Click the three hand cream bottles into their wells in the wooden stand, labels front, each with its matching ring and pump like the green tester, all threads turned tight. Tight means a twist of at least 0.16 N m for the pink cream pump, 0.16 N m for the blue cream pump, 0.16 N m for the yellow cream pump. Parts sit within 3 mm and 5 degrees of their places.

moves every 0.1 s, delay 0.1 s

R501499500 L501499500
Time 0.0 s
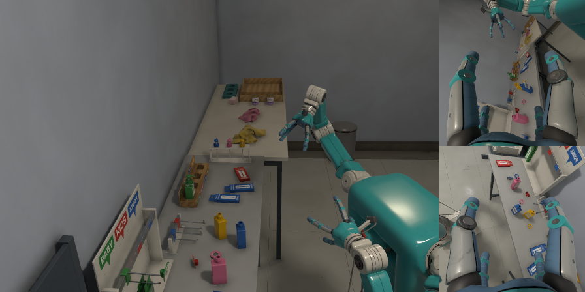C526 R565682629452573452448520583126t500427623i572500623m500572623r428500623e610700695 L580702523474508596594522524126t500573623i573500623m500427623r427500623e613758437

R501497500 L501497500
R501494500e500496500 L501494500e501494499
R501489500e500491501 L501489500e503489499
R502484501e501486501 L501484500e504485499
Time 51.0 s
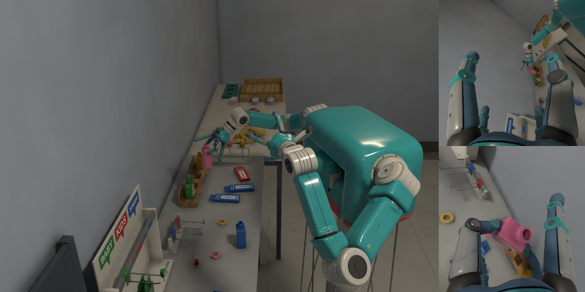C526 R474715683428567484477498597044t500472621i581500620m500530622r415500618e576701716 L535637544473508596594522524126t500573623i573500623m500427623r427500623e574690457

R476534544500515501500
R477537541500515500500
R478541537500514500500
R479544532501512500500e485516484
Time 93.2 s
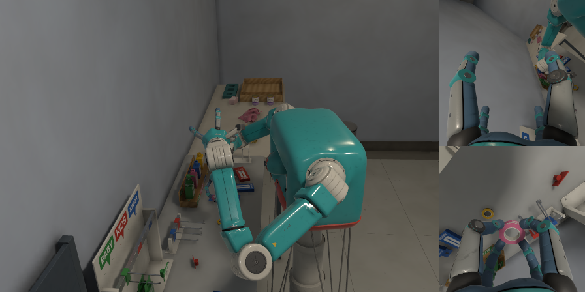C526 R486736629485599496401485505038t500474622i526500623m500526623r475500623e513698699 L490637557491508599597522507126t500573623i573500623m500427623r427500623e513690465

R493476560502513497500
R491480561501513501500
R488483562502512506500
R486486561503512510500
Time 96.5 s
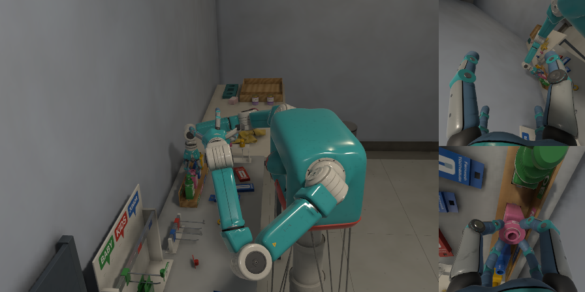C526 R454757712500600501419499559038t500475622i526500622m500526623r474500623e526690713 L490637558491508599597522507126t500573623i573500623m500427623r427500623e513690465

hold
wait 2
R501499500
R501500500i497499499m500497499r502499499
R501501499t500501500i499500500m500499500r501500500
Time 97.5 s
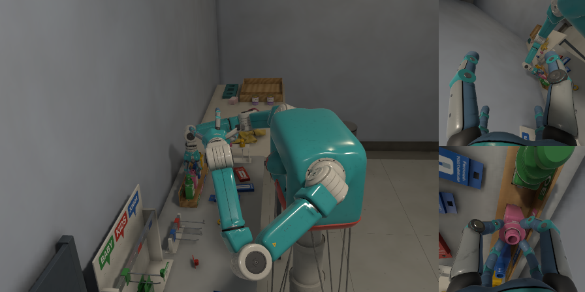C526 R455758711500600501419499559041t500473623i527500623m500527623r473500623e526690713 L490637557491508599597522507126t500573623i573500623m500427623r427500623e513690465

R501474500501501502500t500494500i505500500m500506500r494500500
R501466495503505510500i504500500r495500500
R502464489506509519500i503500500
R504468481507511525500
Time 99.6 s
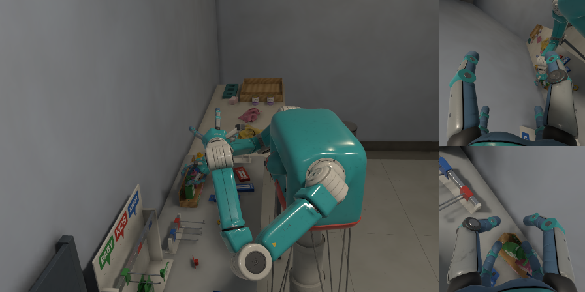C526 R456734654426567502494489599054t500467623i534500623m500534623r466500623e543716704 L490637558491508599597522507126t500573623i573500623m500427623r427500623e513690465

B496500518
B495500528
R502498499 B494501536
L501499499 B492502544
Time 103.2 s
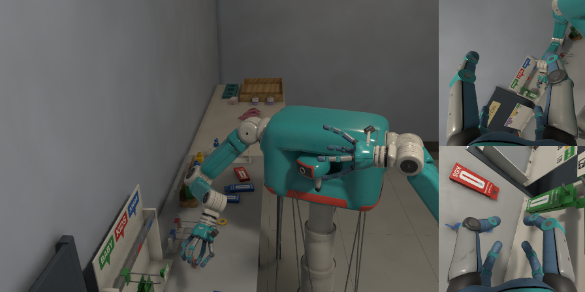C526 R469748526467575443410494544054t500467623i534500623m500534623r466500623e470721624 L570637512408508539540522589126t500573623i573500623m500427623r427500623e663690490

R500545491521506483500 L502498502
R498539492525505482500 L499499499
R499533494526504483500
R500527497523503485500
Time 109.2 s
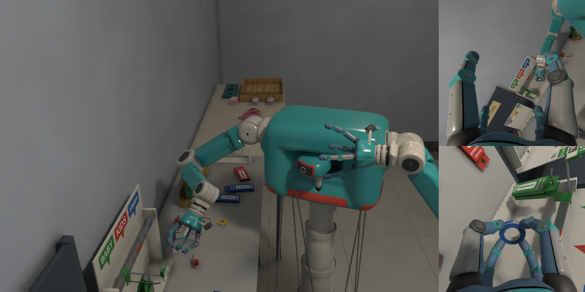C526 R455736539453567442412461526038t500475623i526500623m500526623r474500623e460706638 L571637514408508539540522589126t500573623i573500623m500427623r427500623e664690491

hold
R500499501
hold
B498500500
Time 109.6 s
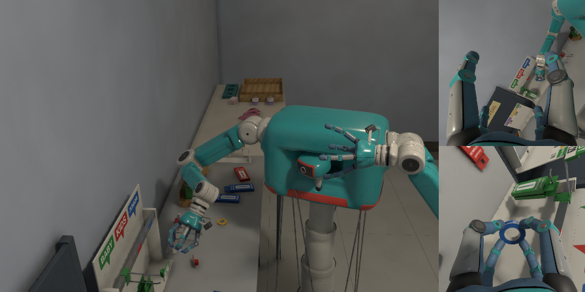C526 R455736539453567442412461526038t500475623i526500623m500526623r474500623e460706639 L571637514408508539540522589126t500573623i573500623m500427623r427500623e664690491

B490500500
B479500500
B469499504
B459498507
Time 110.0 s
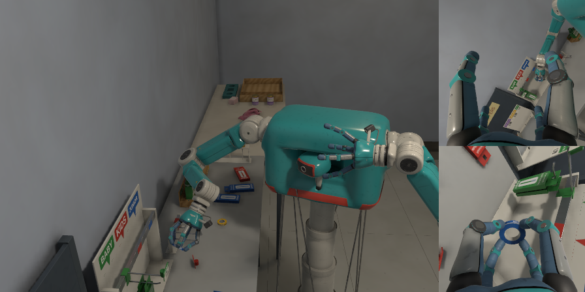C526 R457737546452567443412461527038t500475623i526500623m500526623r474500623e464706648 L572637519409508541541522588126t500573623i573500623m500427623r427500623e666690497

B450498506
B443498505
B438498503
B435498501
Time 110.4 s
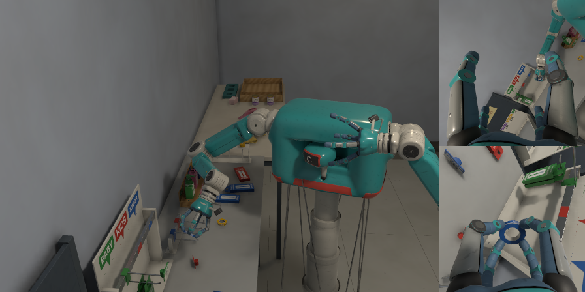C526 R467736566453567443412461527038t500475623i526500623m500526623r474500623e474706669 L582637539409508540541522589126t500573623i573500623m500427623r427500623e676690519

B432498500
B432498498
B435498497
B440498496
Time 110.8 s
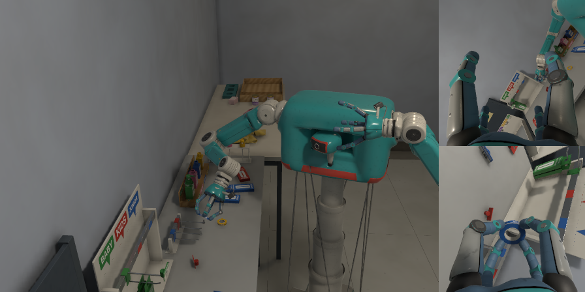C526 R479736592453567443412461527038t500475623i526500623m500526623r474500623e486706695 L595637566409508540541522589126t500573623i573500623m500427623r427500623e688690545

B445498495
B452499495
B462499494
B472499494
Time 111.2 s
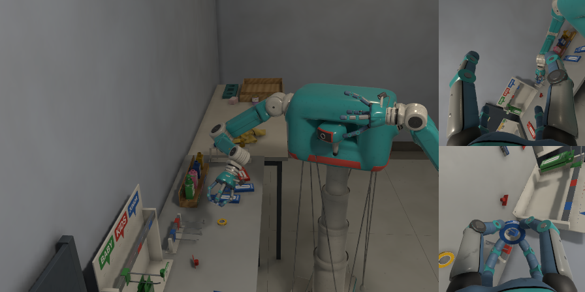C526 R489736613453567443412461527038t500475623i526500623m500526623r474500623e495706713 L604637587409508540541522589126t500573623i573500623m500427623r427500623e697690563

B483499493
Ri498499499
B501499489
B504499482
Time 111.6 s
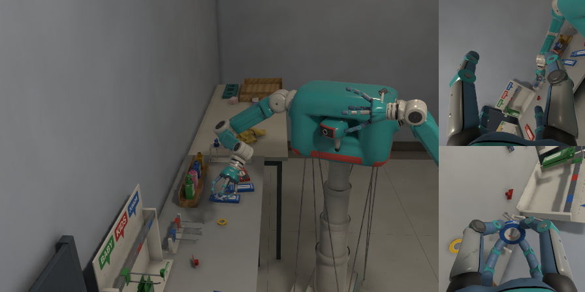C526 R490736620452567443412461528038t500475623i526500623m500526623r474500623e497706720 L606637592409508541542522588126t500573623i573500623m500427623r427500623e697690566

B506499473
B508497465
R500499502 B511496456
L498500499 B513495449
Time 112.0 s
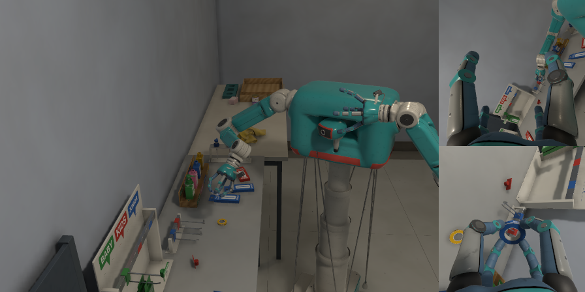C526 R485736631447567448416461537038t500475623i526500622m500526623r475500623e502706731 L597637592414508550550522584126t500573623i573500623m500427623r427500623e683690555

B514495443
L500499501 B515493440
R501498501 B516491439
B517489437
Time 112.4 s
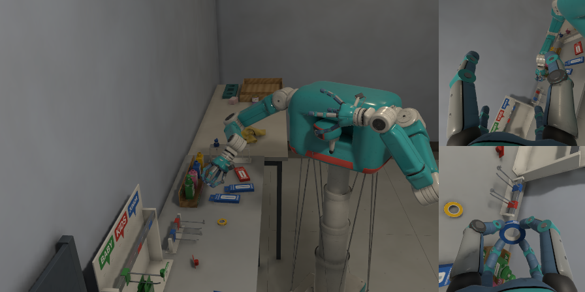C526 R477736654437567460425461553038t500475623i526500622m500526623r475500623e514706750 L578637594426508566566522572126t500573623i573500623m500427623r427500623e654690540

B519487435
B520486437
B519484440
B518482443
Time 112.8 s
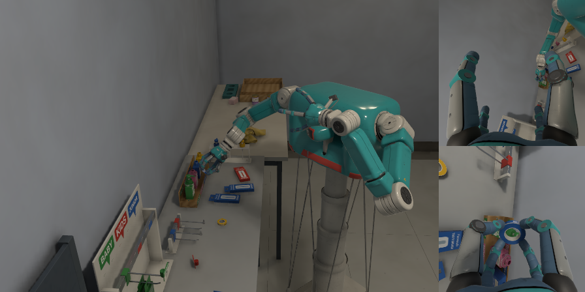C526 R472736684430567477440461570038t500475623i526500622m500526623r475500623e532706767 L556637600444508582581522554126t500573623i573500623m500427623r427500623e617690530

R500499501 B517480447
B516478453
R500499500 B514477458
Rr505499498 B512475466
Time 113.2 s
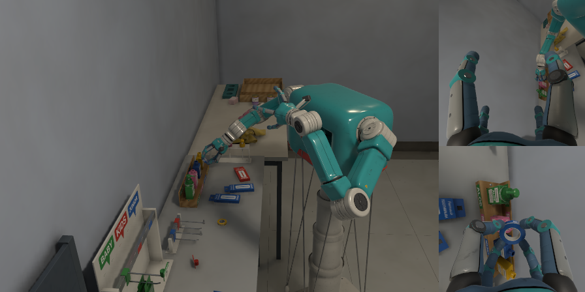C526 R474736709426567492456461581038t500475623i526500622m500526623r475500623e549706777 L539637609462508592591522535126t500573623i573500623m500427623r427500623e584690528

B510473475
B507472485
R500499499 B504471495
R500498499 B502470503
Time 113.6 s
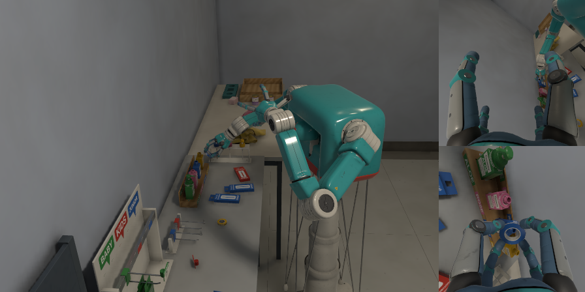C526 R476736722426567501465461585038t500475623i526500622m500526623r475500623e557706780 L528637615473508596594522524126t500573623i573500623m500427623r427500623e568690529

hold
L503498500
hold
hold
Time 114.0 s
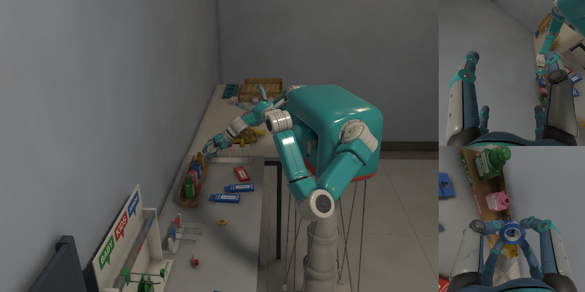C526 R474736720426567500464461585038t500475623i526500622m500526623r475500623e555706779 L528637614472508596594522525126t500573623i573500623m500427623r427500623e569690528

hold
hold
hold
R494497509503498496500 B500500500
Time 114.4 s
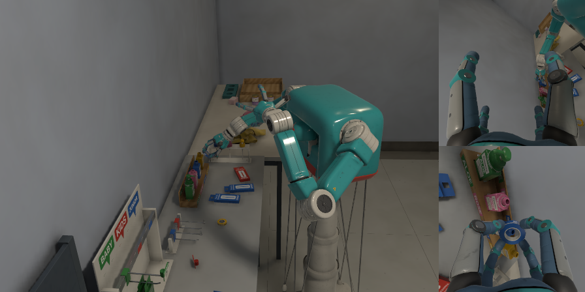C526 R474736720426567500464461585038t500475623i526500622m500526623r475500623e555706779 L528637614472508596594522525126t500573623i573500623m500427623r427500623e569690528

R486495519506496490500
R477494526510492485500
R478494532512490481500 L500499502
R482494534510489477500
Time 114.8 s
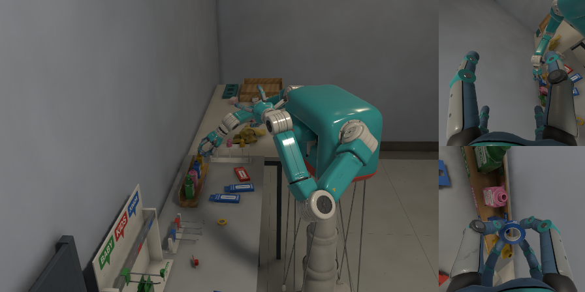C526 R466736727438578502450459576038t500475623i526500622m500526623r475500623e546694782 L527637613472508596594522526126t500573623i573500623m500427623r427500623e569690528

R481497529506489473500
R481502521503489471500m501495498r504499498
R483505517501490471500
R488508513500492475500 L501499500
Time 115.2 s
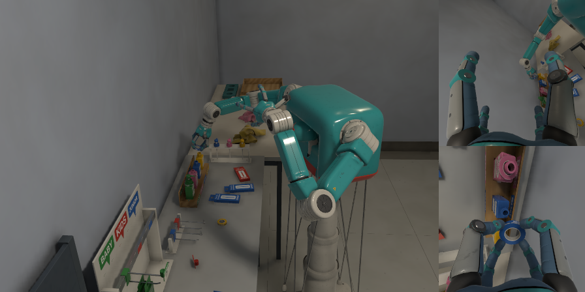C526 R460736739473596503426477563038t500475623i526500622m500526623r475500623e533686776 L528637614472508596594522526126t500573623i573500623m500427623r427500623e569690528

R493510509499494481500 L503498500
R496510504499496488500 L503498499
R498509501500498493500t500503499i497500500m501495499r504499499
R500507500
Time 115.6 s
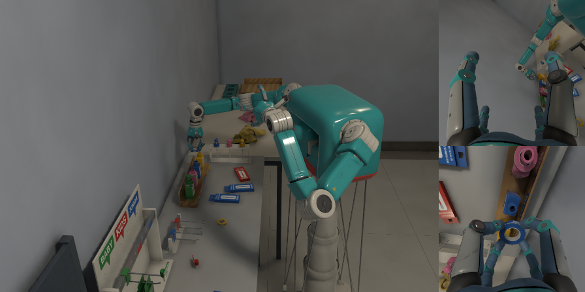C526 R457741742498600501418498557038t500475623i526500622m500526623r475500622e525687768 L528637614472508596594522525126t500573623i573500623m500427623r427500623e569690528

R501504501
R501501501500500500500
hold
L501499500
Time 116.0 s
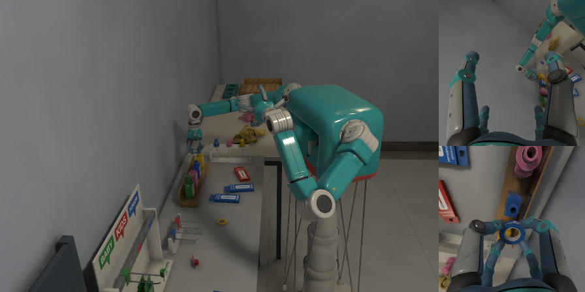C526 R457743742500600501418499557038t500475623i526500623m500527623r475500622e525687767 L528637614472508596594522525126t500573623i573500623m500427623r427500623e569690528

hold
R501500499
R502506493500499500500m501495498r503499499
R502514486
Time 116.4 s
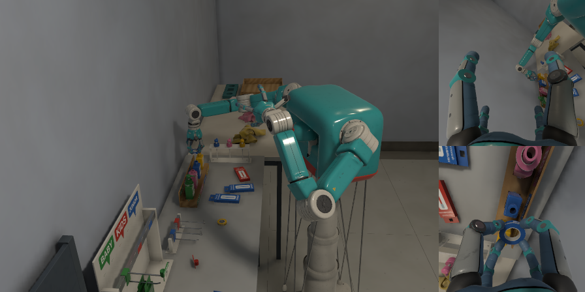C526 R457743742500600501418499557038t500475623i526500623m500527623r475500622e525688766 L528637614472508596594522525126t500573623i573500623m500427623r427500623e569690528

R501519486500499500500
R501520491500499500500
R501517496
R501513499
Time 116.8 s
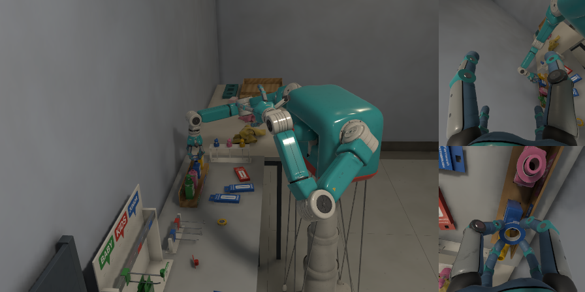C526 R458752737500600501417499555038t500475623i526500623m500526623r474500622e524693763 L528637614472508596594522525126t500573623i573500623m500427623r427500623e569690528

R501511500
R501510500
R501507500i496499499m501496499r503499500
R501504500
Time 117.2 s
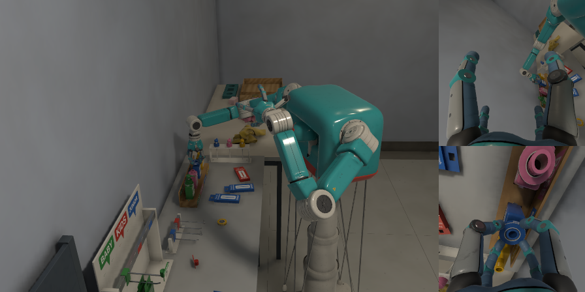C526 R458757737500600501417499555038t500475623i526500623m500526623r474500622e525695762 L528637614472508596594522525126t500573623i573500623m500427623r427500623e569690528

hold
Rm501495499r504499499
R501499501
hold
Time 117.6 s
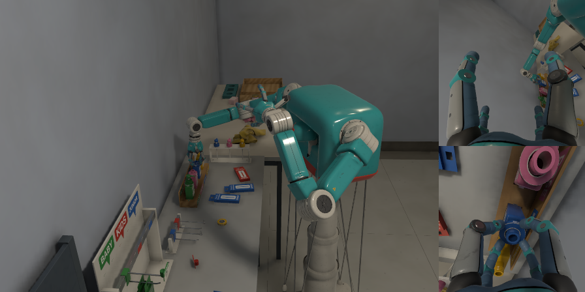C526 R458758737500600501417499555038t500475623i526500623m500527623r474500623e525695762 L528637614472508596594522525126t500573623i573500623m500427623r427500623e569690528

hold
R500499500
Rt500502499i498500499m501496499r503499499
R500500499t500501500i499500500m500499500r501500500
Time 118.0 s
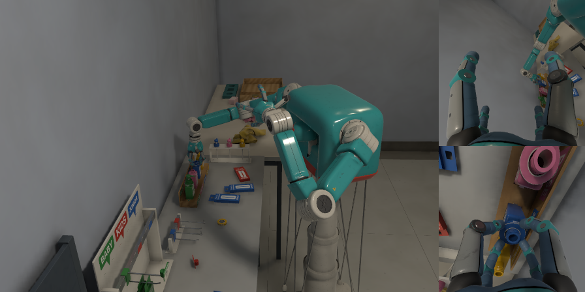C526 R458758737500600501417499555038t500475623i526500623m500527623r474500623e525695762 L528637614472508596594522525126t500573623i573500623m500427623r427500623e569690528

R501500500t500499500i501500500m500501500r499500500
R501499500t500498500i502500500m500502500r498500500
R501496500t500496500i504500500m500503500r496500500
R501485500t500495500i505500500m500504500r495500500
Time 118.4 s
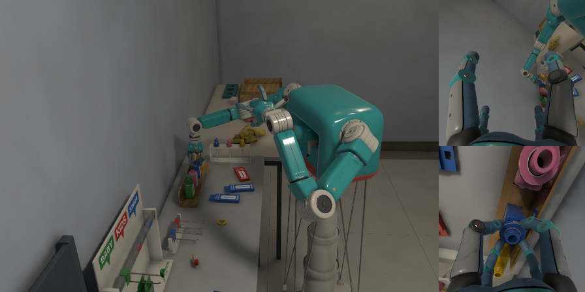C526 R458758737500600501417499555041t500474623i527500623m500528623r473500623e525695762 L528637614472508596594522525126t500573623i573500623m500427623r427500623e569690528

R502472499500499502500t500493500i506500500m500505500r493500500
R505463491501499510500i505500500r495500500
R509461480502498519500m500503500
R514470469502498526500e522495525
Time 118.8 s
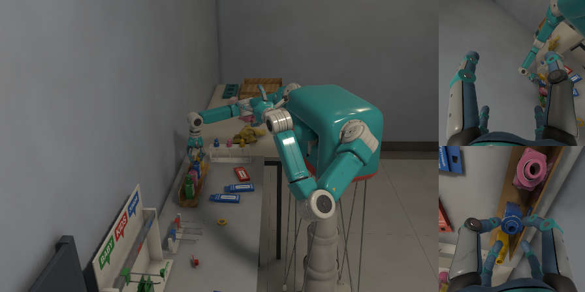C526 R458747734490599502417490554052t500467623i533500623m500533623r467500623e529691769 L528637614472508596594522525126t500573623i573500623m500427623r427500623e569690528

R516481461500498530500
R518491455498497531500
R519496452496495531500
R520503447493494528500
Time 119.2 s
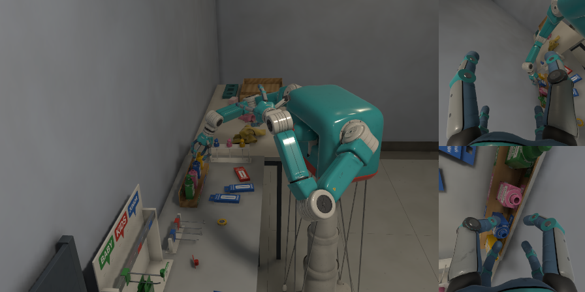C526 R464740717448586500427456552054t500466623i534500623m500534623r466500623e537696774 L528637614472508596594522525126t500573623i573500623m500427623r427500623e569691528

R521507443490493523500
R520510442490493514500
R519513442491493505500e502531473
R518517443492492499500e496525470
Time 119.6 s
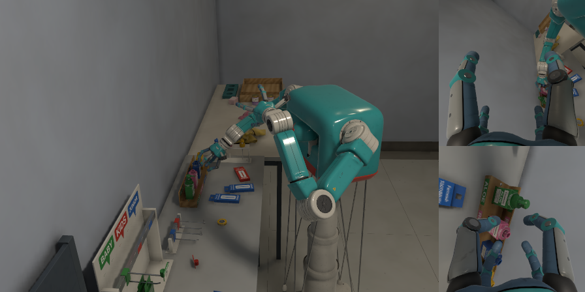C526 R473743693428567482436445553054t500466623i534500623m500534623r466500623e542712765 L528637614472508596594522525126t500573623i573500623m500427623r427500623e569690528

R518520444494492495500e494522468
R517522445497493487500e485516461
R516523446502494480500e475508454
R514525451507495474500e469502448
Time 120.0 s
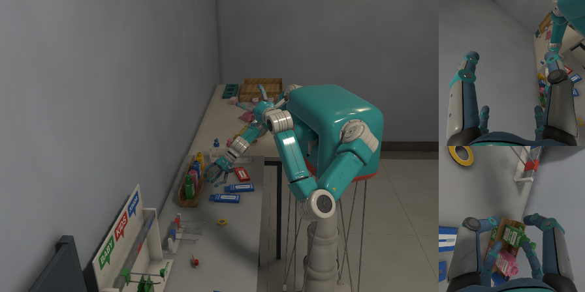C526 R481752668440574471424457549054t500466623i534500623m500534623r466500623e536719749 L529637614472508596594522525126t500573623i573500623m500427623r427500623e569690528

R512525456511496471500
R510526461513497471500
R510528464515497473500
R508530471514498477500
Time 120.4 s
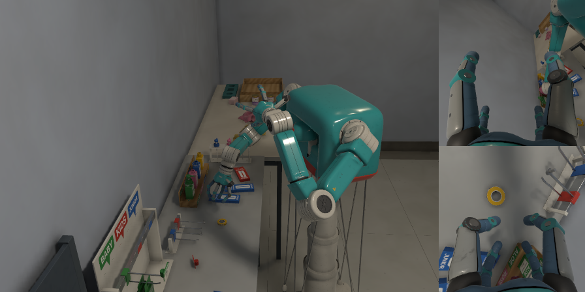C526 R487765650476596484409484539054t500466623i534500623m500534623r466500623e525717722 L528637614472508596594522525126t500573623i573500623m500427623r427500623e569690528

R506530478512498482500
R504525489508499489500
R502517496504500495500
R501511501
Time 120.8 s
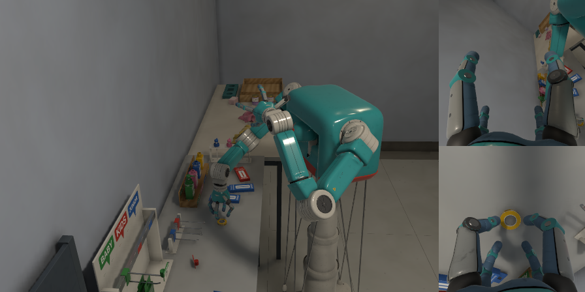C526 R490776642499600499406499535054t500466623i534500623m500534623r466500623e524715706 L528637614472508596594522526126t500573623i573500623m500427623r427500623e569690528

R500505501500500500500
hold
R500499500
hold
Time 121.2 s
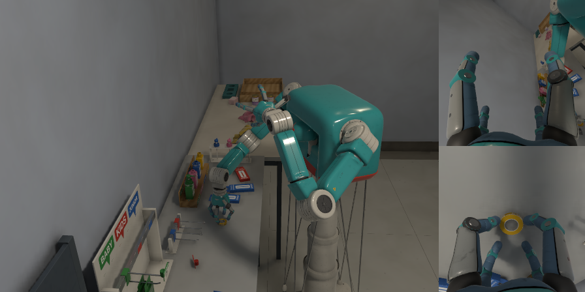C526 R490779642500600500406500535054t500466623i534500623m500534623r466500623e524715705 L528637614472508596594522525126t500573623i573500623m500427623r427500623e569690528

hold
R501499500
R502499498
R502500498
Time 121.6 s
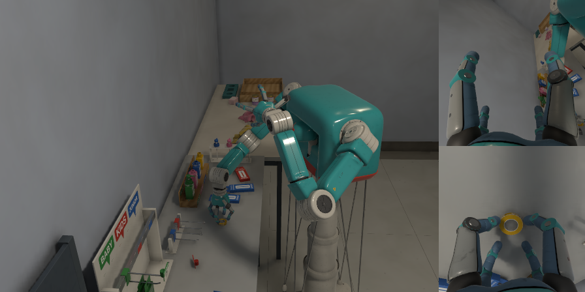C526 R490779642500600500406500535054t500466623i534500623m500534623r466500623e524715705 L528637614472508596594522525126t500573623i573500623m500427623r427500623e569690528

R502501498
R502503498
R502504499
R501504500
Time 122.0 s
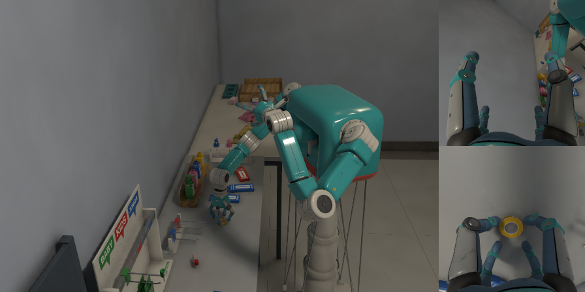C526 R490780641500600500406500535054t500466623i534500623m500534623r466500623e525715704 L528637614472508596594522525126t500573623i573500623m500427623r427500623e569690528

R501504500
R501504500
R501505500501500500500
R500505501
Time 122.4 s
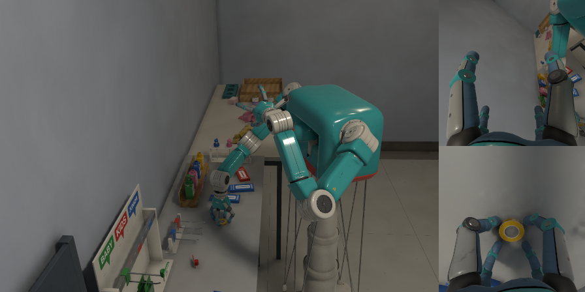C526 R491783641500600500406500535054t500466623i534500623m500534623r466500623e526716703 L528637614472508596594522525126t500573623i573500623m500427623r427500623e569690528

R500504500
R501498500
hold
hold
